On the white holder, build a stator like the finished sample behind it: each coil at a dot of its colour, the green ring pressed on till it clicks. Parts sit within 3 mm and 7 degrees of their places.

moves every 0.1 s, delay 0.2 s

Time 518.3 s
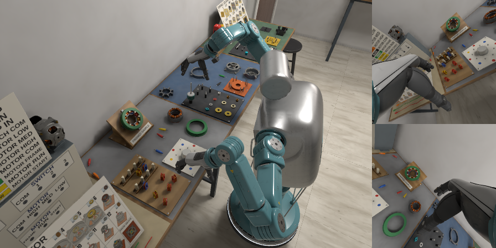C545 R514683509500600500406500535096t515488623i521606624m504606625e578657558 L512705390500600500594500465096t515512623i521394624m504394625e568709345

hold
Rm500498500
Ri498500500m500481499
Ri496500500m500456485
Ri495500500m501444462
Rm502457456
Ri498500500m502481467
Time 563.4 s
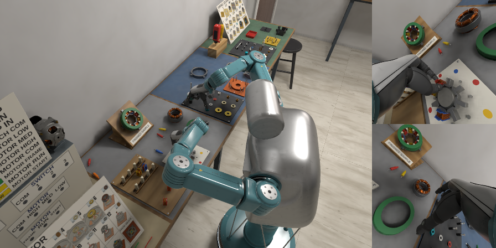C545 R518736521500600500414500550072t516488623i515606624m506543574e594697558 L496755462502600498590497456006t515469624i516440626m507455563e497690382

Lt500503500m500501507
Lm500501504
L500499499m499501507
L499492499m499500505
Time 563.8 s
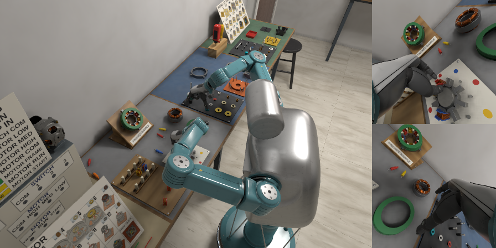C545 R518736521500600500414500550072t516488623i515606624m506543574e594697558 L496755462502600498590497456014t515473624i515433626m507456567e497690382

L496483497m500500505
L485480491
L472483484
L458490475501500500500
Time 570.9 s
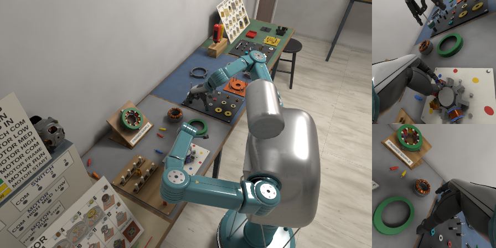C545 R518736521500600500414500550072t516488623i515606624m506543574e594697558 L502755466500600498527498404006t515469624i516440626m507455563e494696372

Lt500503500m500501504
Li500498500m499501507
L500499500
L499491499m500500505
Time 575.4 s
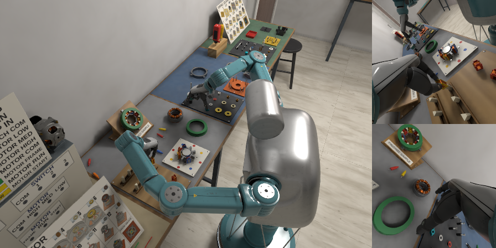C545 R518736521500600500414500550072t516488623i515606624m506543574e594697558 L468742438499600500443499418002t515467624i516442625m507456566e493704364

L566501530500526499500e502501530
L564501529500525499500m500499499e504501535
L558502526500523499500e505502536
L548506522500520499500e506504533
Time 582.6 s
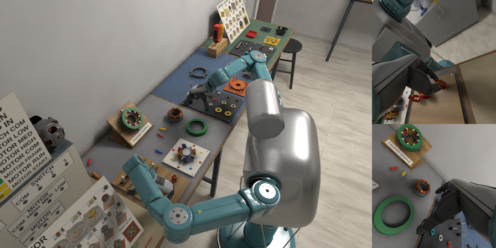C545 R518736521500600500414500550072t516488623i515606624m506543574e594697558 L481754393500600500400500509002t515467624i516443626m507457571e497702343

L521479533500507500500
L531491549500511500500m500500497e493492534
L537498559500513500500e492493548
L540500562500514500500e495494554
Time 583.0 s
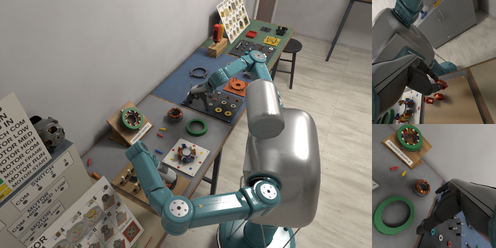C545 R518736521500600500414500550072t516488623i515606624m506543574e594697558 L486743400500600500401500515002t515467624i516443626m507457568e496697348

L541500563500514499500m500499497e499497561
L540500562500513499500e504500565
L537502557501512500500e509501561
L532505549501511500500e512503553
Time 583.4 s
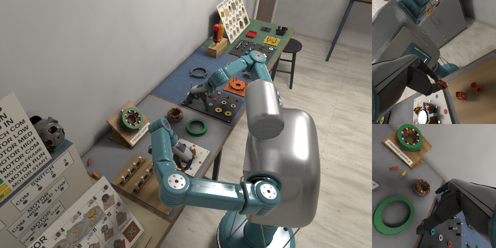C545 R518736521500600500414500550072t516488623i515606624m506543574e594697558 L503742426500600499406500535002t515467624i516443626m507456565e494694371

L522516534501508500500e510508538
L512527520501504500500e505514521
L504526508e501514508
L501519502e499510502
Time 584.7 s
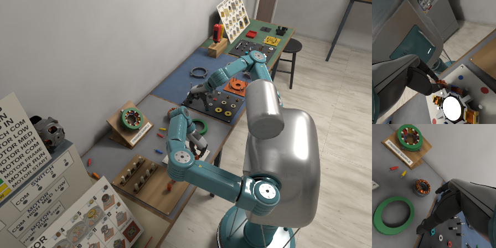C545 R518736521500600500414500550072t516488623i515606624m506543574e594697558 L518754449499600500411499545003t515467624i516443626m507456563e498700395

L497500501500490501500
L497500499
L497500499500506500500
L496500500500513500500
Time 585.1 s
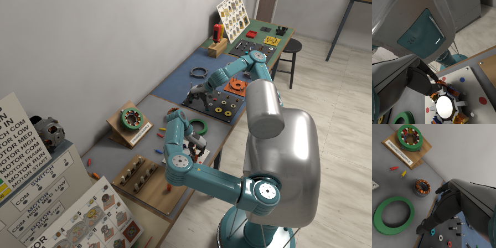C545 R518736521500600500414500550072t516488623i515606624m506543574e594697558 L516755451496600499402497520003t515467624i516443626m507456563e497700390

L495500502500516501500
L494500503501516502500
L495500503501510502500
L495500503t501491498i501510497
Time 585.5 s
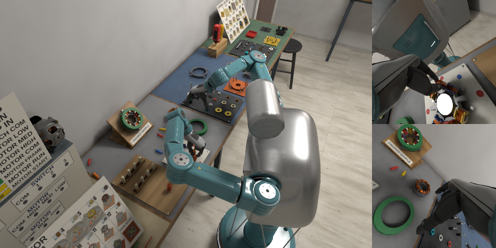C545 R518736521500600500414500550072t516488623i515606624m506543574e594697558 L515755451496600500406496534003t515467624i516443626m507456563e498700394

Lt500497499i500503499
L498500502t500501500i500499500
Lt500501500
Lt500501500i500498500
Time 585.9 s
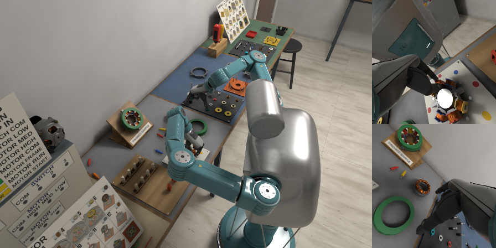C545 R518736521500600500414500550072t516488623i515606624m506543574e594697558 L513755452494600501410495542004t515468624i516443626m507456563e499701396

Lt500502500i500498500
Lt500506500i499493500m500500502
Li499491499m500502504
Lt500503500i499494499m500501507
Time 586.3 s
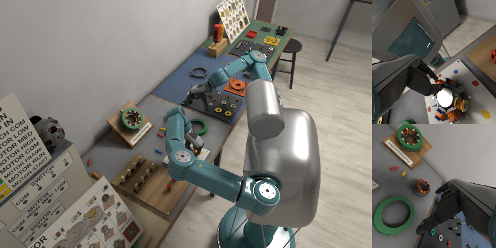C545 R518736521500600500414500550072t516488623i515606624m506543574e594697558 L512755452494600501410494542007t515469624i516440626m507456563e499701396

Lt501500500m500500504
L500499499m500500503
L499491498m499500502
L497483495
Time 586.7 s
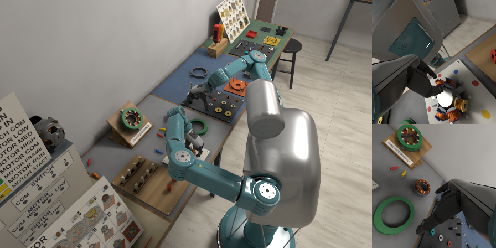C545 R518736521500600500414500550072t516488623i515606624m506543574e594697558 L512755452494600501410494542014t515474624i515433625m507457569e499701396

L490481485500497499500m500500502
L481483472500494499500m500500502
L471490457500491498500m500500502
L466497447499489498500m500500502e489500446
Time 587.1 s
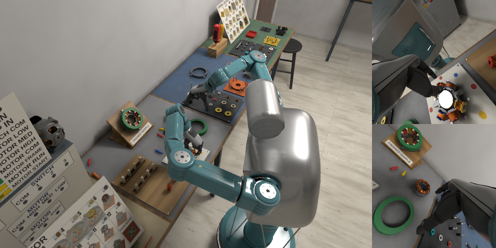C545 R518736521500600500414500550072t516488623i515606624m506543574e594697558 L511750449494600501409495541014t515473624i515433625m506457571e498698393

L464500444499488497500e493500445
L465500446500488497500m500499502e497501450
L470500454500490498500
L476500463500493499500
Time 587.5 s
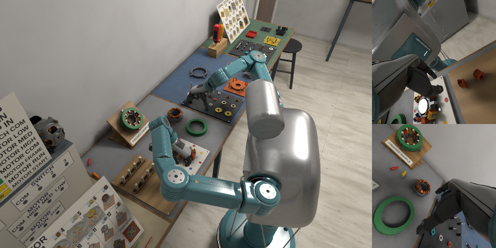C545 R518736521500600500414500550072t516488623i515606624m506543574e594697558 L497747428497600500404497526014t515473624i515433625m506457573e494698371

L484500476499495499500
L490501486499497499500
L495500493
hold
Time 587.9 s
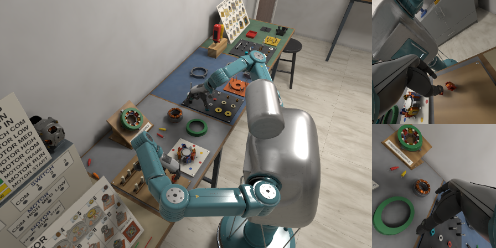C545 R518736521500600500414500550072t516488623i515606624m506543574e594697558 L487747412500600501401500515014t515473624i515433625m506457574e494699358

hold
hold
hold
L500506500
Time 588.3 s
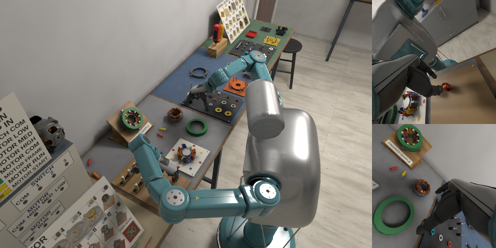C545 R518736521500600500414500550072t516488623i515606624m506543574e594697558 L485747410500600500401500514014t515473624i515433625m506457574e494700357

L500511500500501501500
L500516500e499503501
L500518500t500497500i500502500
L500515500t500495500i500504500
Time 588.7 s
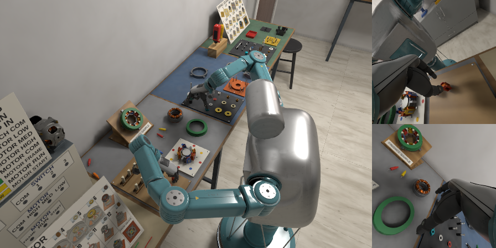C545 R518736521500600500414500550072t516488623i515606624m506543574e594697558 L485749410500600500401500514014t515473624i515433625m506457574e494701357

L500510500t500495500
L500505500t500496500i501504500
Lt500496500i501504500
Lt499496500i500504500
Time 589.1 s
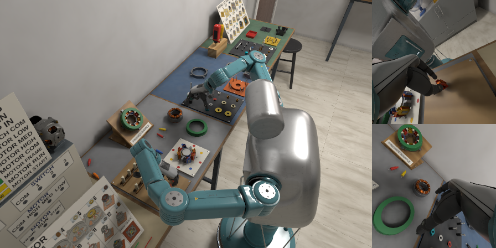C545 R518736521500600500414500550072t516488623i515606624m506543574e594697558 L485755410500600500401500515009t515469624i515435625m506457574e494703357

Lt500496500i500504500
Lt499500500i500502500
Lt501496499i501504499
Lt501491497i501508497m500500497
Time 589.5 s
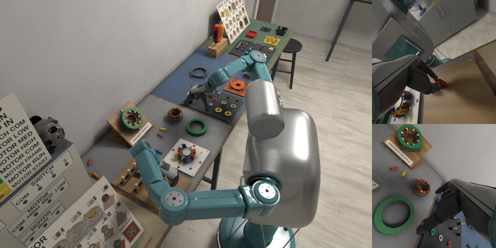C545 R518736521500600500414500550072t516488623i515606624m506543574e594697558 L485756410500600500401500515004t515466625i515439626m506456574e494703357

Lt501487496i501511496
Lt501488496m500500497
Lt501488496i502510497m500500497
Lm500500497
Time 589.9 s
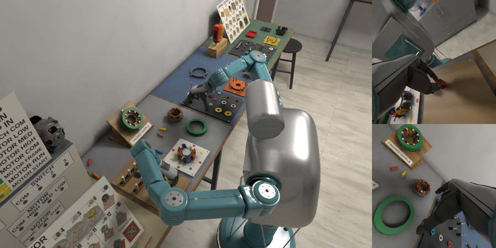C545 R518736521500600500414500550072t516488623i515606624m506543574e594697558 L485756410500600500401500515002t515465624i516440625m506456572e494703357

Li502511497m500500497
hold
L500498500m500500497
L500490500
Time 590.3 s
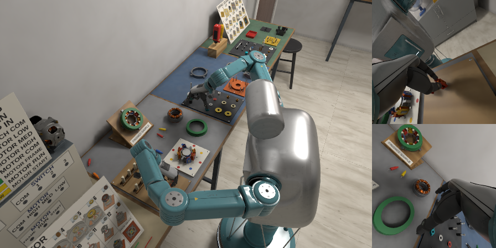C545 R518736521500600500414500550072t516488623i515606624m506543574e594697558 L485756410500600500401500515001t515464624i516440625m507456569e494703357

L500480501500499500500
L502471506500495500500m500500497
L504469513500487500500
L509478526500473500500e502487500
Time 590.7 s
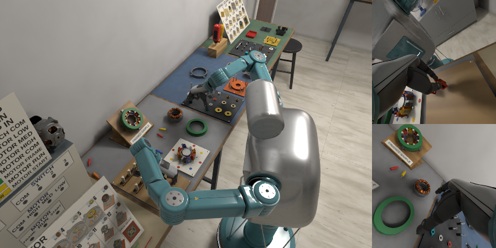C545 R518736521500600500414500550072t516488623i515606624m506543574e594697558 L485752410500600500401500514001t515464624i516440626m507456566e494701356

L513491539500461500500t501490497m500499498e502491498
L515498546500453500500e502494494
L516500548501451499500e502494492
L515502545501453499500e503491493
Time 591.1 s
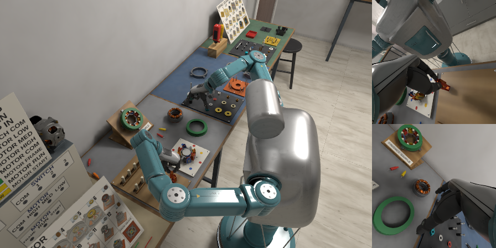C545 R518736521500600500414500550072t516488623i515606624m506543574e594697558 L489743421499600499402499478001t515464624i516440626m507456563e495696357

L513506540501459500500e503489497
L510516528502471500500e501496499
L506527516502484500500e499504500
L502526507501493500500
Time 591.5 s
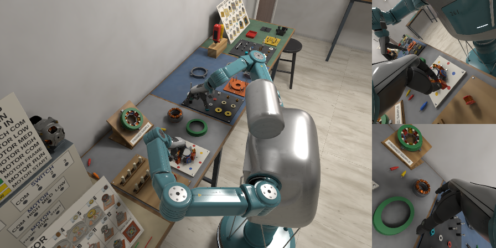C545 R518736521500600500414500550072t516488623i515606624m506543574e594697558 L495743440500600498437498422002t515464624i516440626m507455562e495692356

L501519502
L501510500
hold
hold
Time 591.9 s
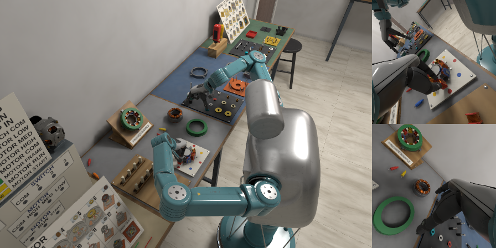C545 R518736521500600500414500550072t516488623i515606624m506543574e594697558 L497753444500600499450500414002t515464624i516440626m507455562e495694356

hold
hold
L501503500504491498500
L502506499508482497500
L502505499507480497500
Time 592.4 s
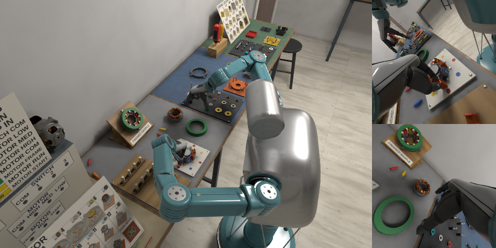C545 R518736521500600500414500550072t516488623i515606624m506543574e594697558 L497754444500600500449500414002t515464624i516440626m507455562e495695356

L502501501504484499500
L500500503502491500500
L499500503501498500500
L499500503501506499500
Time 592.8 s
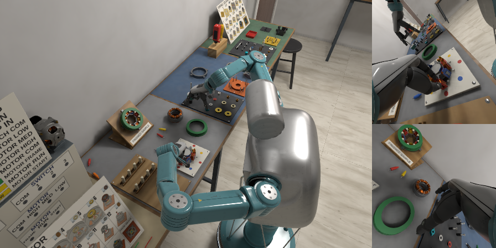C545 R518736521500600500414500550072t516488623i515606624m506543574e594697558 L498756444502600509473509404002t515464624i516440626m507455562e496694349

L501500503502513499500e496514506
L502500504502516499500
L503500506502515499500t502489497i501511496
L503500506502510499500
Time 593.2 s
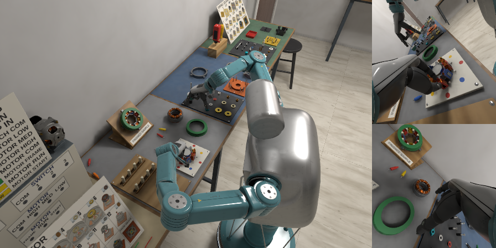C545 R518736521500600500414500550072t516488623i515606624m506543574e594697558 L498756446504599510467511406002t515464624i516440626m507455562e496697350

L503501504502504499500t502492498i501509497
L502501503t501497499i501503499
Lt499500500i501499500
Lt500501500i500498500
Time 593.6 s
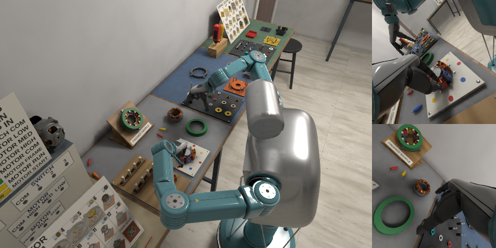C545 R518736521500600500414500550072t516488623i515606624m506543574e594697558 L499756448507599513453514413002t515465624i516440625m507455562e494701353

Lt500502500i500498500
Lt500503500i500498500
Lt500507500i500495500m500500502
Li499496500
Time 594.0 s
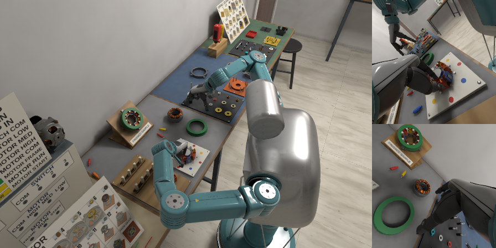C545 R518736521500600500414500550072t516488623i515606624m506543574e594697558 L499756448507599513453515413005t515466624i516438626m507455562e494702353

Lm500502507
L500498500m500502508
L500492499m500502505
L499484497500501500500m500501504
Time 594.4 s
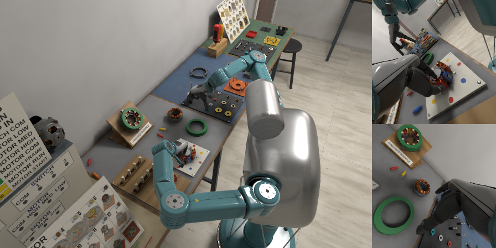C545 R518736521500600500414500550072t516488623i515606624m506543574e594697558 L499756448507599513453515413013t515473624i515433626m507456565e494702353

L496480487498506501500m500500502
L491481475496510502500e503491491
L487489463495515503500m499499502e504493487
L485496456494518504500e504497486
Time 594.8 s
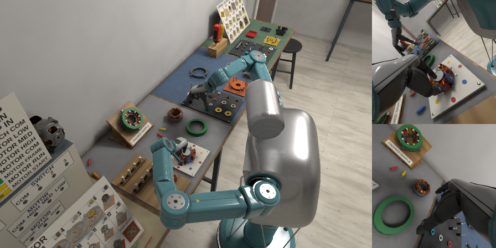C545 R518736521500600500414500550072t516488623i515606624m506543574e594697558 L498750446507599512450513414013t515473624i515433626m507458572e495700352

L486499458495517504500e504500486
L489500466495514504500m500499501e504499488
L493501477496509503500e502499494
L496501486498506502500e501499497
